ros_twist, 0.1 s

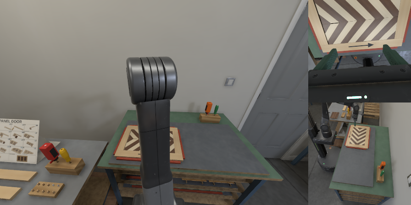R 485 83 1069, 0 0 -100, 0 -100 0, 110. Base. Camera -78 7 1517, 88 6 -47, 7 -100 0

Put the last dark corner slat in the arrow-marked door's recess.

finished: true
